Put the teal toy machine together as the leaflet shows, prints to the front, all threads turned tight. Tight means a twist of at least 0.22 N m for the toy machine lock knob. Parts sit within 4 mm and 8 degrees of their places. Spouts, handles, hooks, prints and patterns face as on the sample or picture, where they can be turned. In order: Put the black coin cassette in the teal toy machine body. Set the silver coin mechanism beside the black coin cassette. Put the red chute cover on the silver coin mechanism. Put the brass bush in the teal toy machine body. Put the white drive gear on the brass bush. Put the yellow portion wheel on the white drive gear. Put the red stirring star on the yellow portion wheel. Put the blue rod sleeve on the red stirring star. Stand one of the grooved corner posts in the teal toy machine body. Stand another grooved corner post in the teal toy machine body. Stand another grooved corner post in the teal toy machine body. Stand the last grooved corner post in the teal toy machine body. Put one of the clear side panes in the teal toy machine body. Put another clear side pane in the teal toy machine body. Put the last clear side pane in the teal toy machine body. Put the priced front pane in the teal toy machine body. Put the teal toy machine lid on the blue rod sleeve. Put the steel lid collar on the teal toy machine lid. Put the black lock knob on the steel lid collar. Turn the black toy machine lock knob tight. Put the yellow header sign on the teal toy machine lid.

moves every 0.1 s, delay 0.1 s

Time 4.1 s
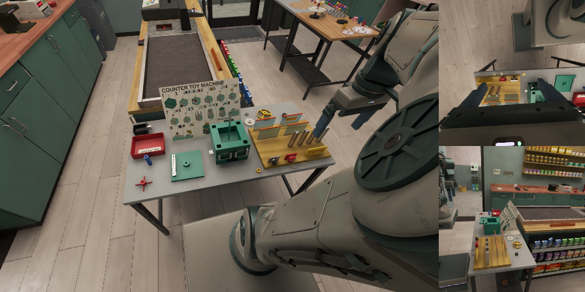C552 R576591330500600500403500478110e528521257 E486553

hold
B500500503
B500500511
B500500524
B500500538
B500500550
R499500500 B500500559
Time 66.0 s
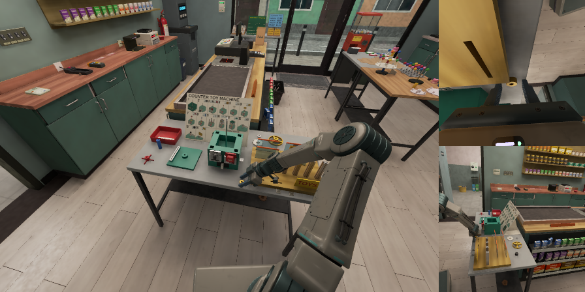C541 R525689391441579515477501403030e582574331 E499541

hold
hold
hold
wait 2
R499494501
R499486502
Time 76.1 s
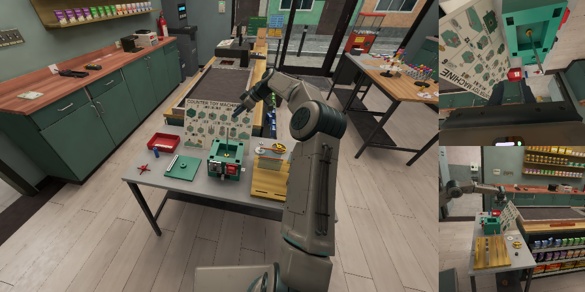C541 R516614436441579519470501405034e554562337 E499541

B549500500
B536500500
B520500500
hold
hold
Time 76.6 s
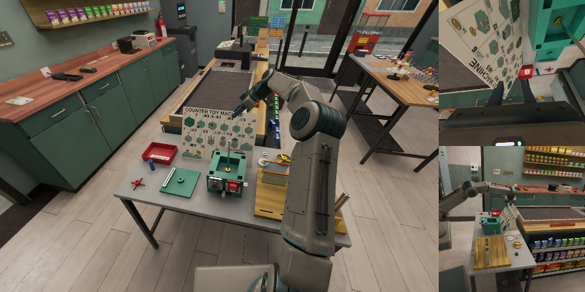C541 R516615436441579519470501405034e554562336 E499541

hold
hold
hold
hold
R504505498
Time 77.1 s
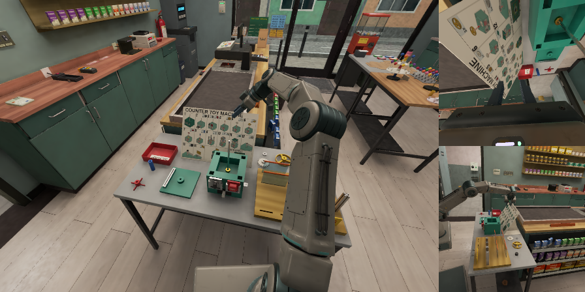C541 R516614436441579519470501405034e554562337 E499541

R510511497
R518518494500499500500
R524524492500499500512
R530532490500499500500
R533536489500499500500
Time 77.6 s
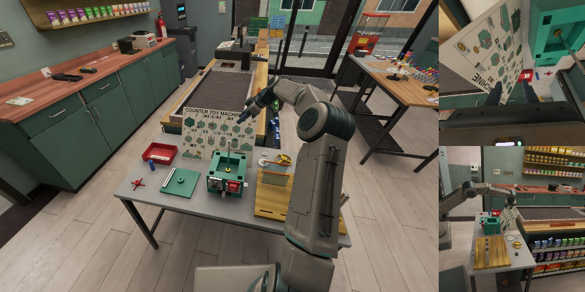C541 R524623433441579519471501404046e559562336 E499541

R535538488500498500500
R535538488
R535538488
R534539489499499499500
R533540492500498499500
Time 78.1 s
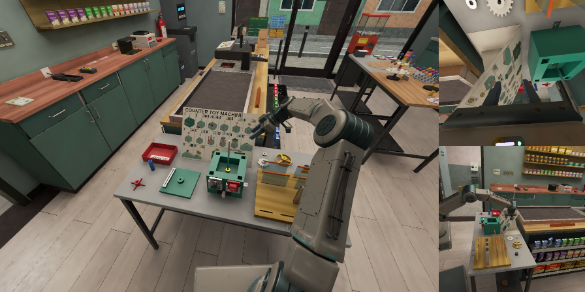C541 R541642427441579517473501404046e570567334 E499541

R532541495
R530542499500499500500
R528543501500499500500
R522542502500498500500
R517538502
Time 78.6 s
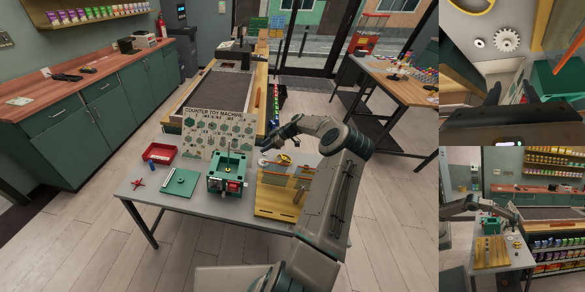C541 R556663425441579515476501403046e579579336 E499541

R511529502
R507521501
R504512501
R502507500
R500503500
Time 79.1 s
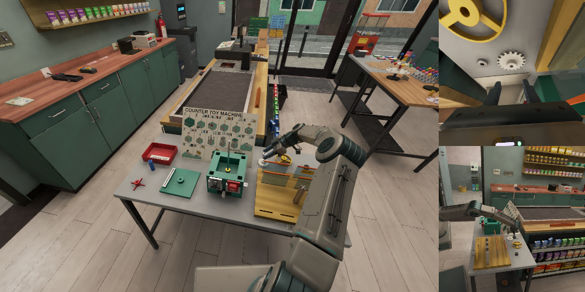C541 R561675426440579515476501403046e582590339 E499541

hold
hold
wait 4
R500506500
R500513499
R499520499
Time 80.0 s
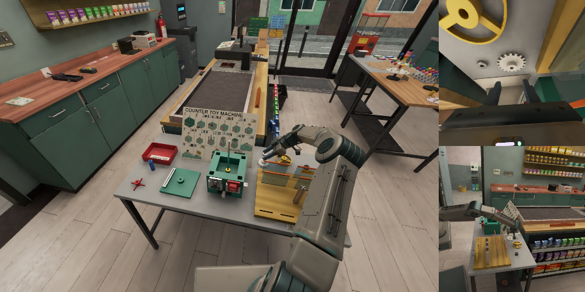C541 R561677426441579515476501403046e582591340 E499541

R499522499
R499520499499500500500
R500514499
R500508500
R500504500
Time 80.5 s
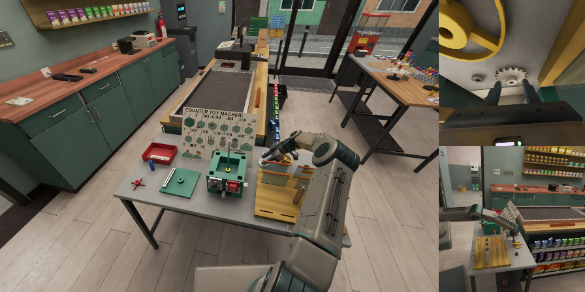C541 R560686425440579514477500403046e583597341 E499541

hold
hold
R499500500500500500460
R500500500500500500460
R500500500500500500462
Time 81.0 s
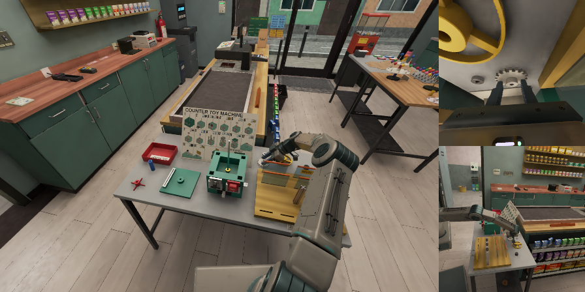C541 R560687426441579514477500403026e583598342 E499541

hold
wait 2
R499493499
R498485498
R496474495
R493466491
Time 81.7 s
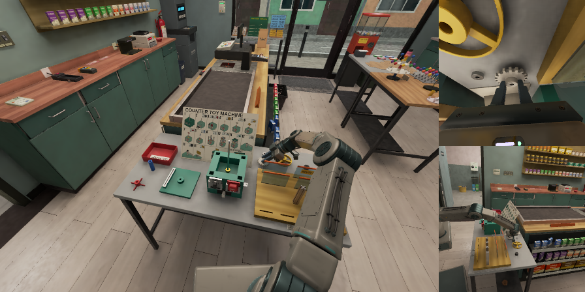C541 R560683425441579514476500403025e583595341 E499541

R488457487
R483452484500499499500
R478451483
R474452483500499500500
R471453483
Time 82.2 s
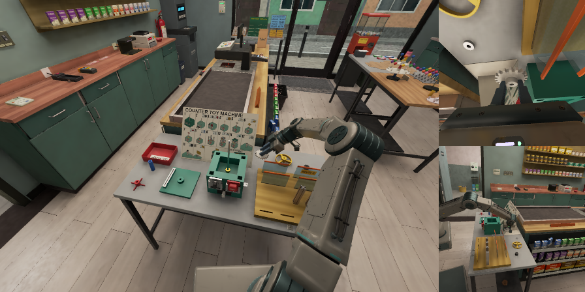C541 R552661418441580514477500403025e581575333 E499541

R469454483
R468455483
R468456482500499501500
R469456482
R469456482
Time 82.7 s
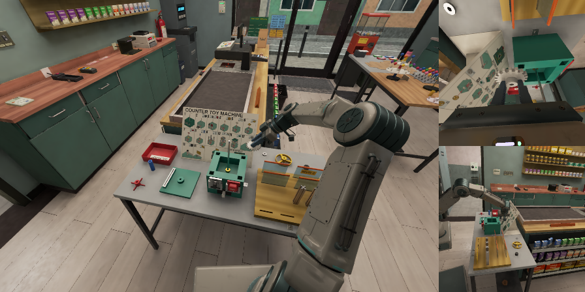C541 R536638409441579514477501403025e573556323 E499541

R468456483
R467457482
R465459480500499500500
R463464479
R464475479
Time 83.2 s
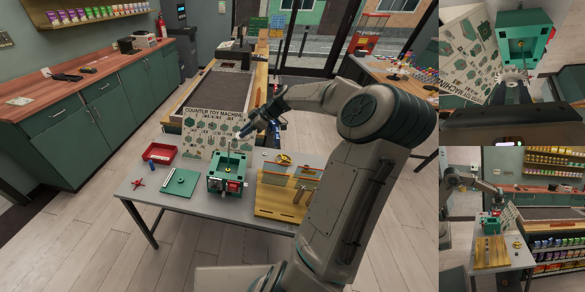C541 R519616400441579514478501402025e562542311 E499541

R468487482
R477499487
R486507492
R494509496
R499506499
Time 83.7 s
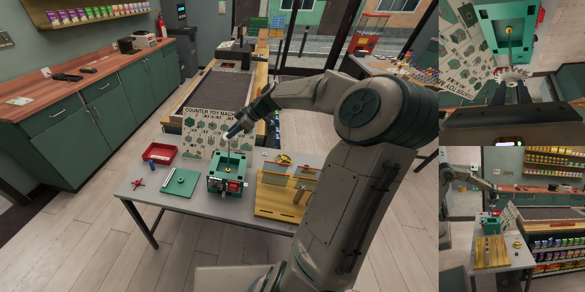C541 R507613393440579514478501402025e555536305 E499541

R500503500500499500500
hold
hold
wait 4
R500501500
R500504500
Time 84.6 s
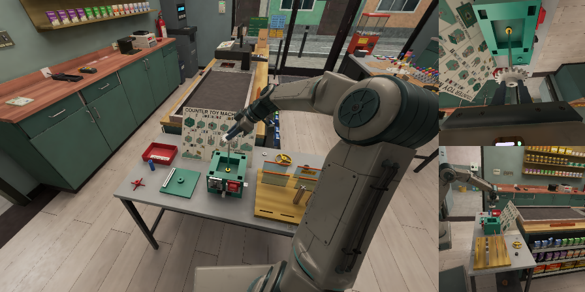C541 R506615393440579513479501402025e556536305 E499541

R500506499
R500506499
R500505500
R500506500
R500506500
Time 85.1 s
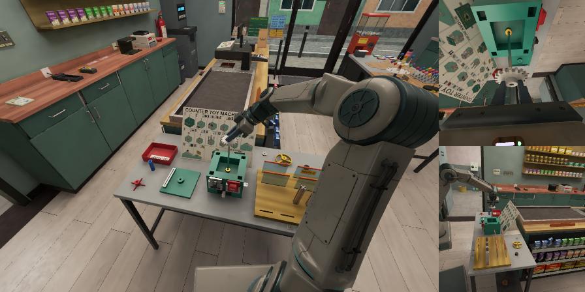C541 R506617393440579513479501402025e556537306 E499541

R500506500
R500506500
R500506500
R500506500
R500504500
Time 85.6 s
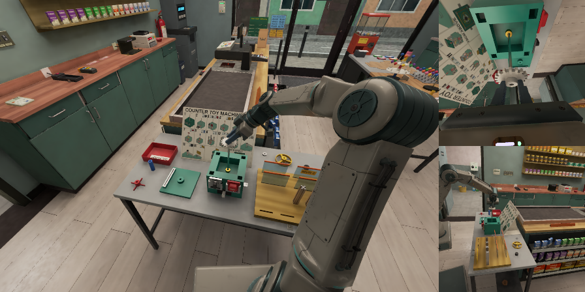C541 R506620393440579513479500402025e557537307 E499541

hold
hold
R500501500
R500507500
R500515500
R501525500
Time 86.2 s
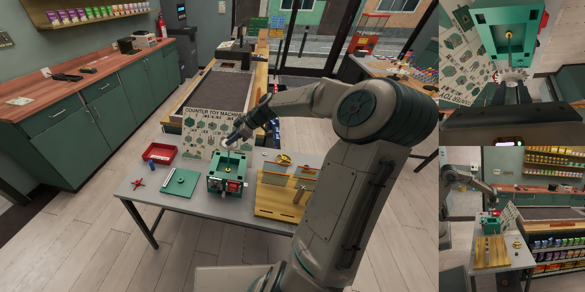C541 R506622393440579513479501402025e557538308 E499541

R501534500
R500541500
R500544500
R500545500e508518521
R501544500
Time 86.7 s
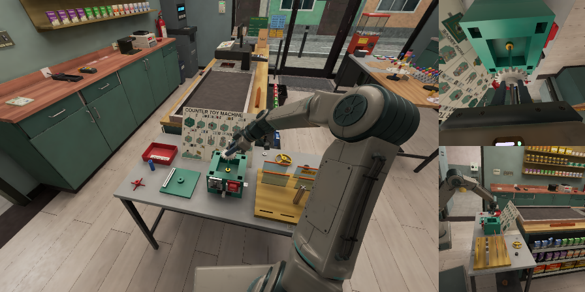C541 R506640393440579513479500402025e562545316 E499541

R500541500
R500537500
R500528499
R500519499
R501510500
